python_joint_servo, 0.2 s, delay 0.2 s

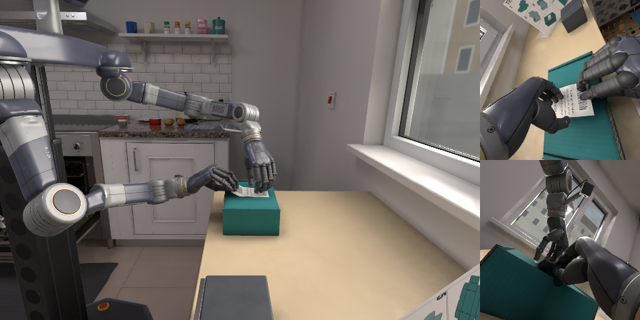R joints 15 34 -96 76 -76 -66 113, 549 71 922, 89 18 -41, 41 8 91, 0, tips 15 40 124, 21 50 126, 4 51 125, -12 47 121, -27 49 109. L joints 31 75 -85 65 87 -57 -26, 608 102 918, -1 7 -100, -56 83 6, 40, tips 15 -19 124, 21 -74 125, 4 -74 125, -12 -75 122, -27 -77 109. Torso joints 593. Base. Camera 737 -738 1231, -20 94 -26, 98 21 1
right.servo_j([0.264, 0.601, -1.682, 1.333, -1.323, -1.157, 1.967])
right.gripper.move(0.000)
right.move_thumb(0.015, 0.040, 0.124)
right.move_index(0.021, 0.050, 0.126)
right.move_middle(0.004, 0.051, 0.125)
right.move_ring(-0.012, 0.047, 0.121)
right.move_little(-0.027, 0.049, 0.109)
left.servo_j([0.535, 1.313, -1.476, 1.142, 1.515, -0.999, -0.454])
left.gripper.move(0.040)
left.move_thumb(0.015, -0.019, 0.124)
left.move_index(0.021, -0.074, 0.125)
left.move_middle(0.004, -0.074, 0.125)
left.move_ring(-0.012, -0.075, 0.122)
left.move_little(-0.027, -0.077, 0.109)
torso.move(0.593)
base.move(0.000, 0.000, 0.000)

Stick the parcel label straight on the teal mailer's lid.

right.servo_j([0.262, 0.602, -1.679, 1.329, -1.320, -1.155, 1.969])
right.move_thumb(0.018, 0.053, 0.119)
right.move_index(0.020, 0.040, 0.121)
right.move_middle(0.004, 0.048, 0.123)
right.move_ring(-0.012, 0.046, 0.120)
left.servo_j([0.532, 1.303, -1.478, 1.133, 1.511, -0.994, -0.463])
left.move_index(0.021, -0.075, 0.125)
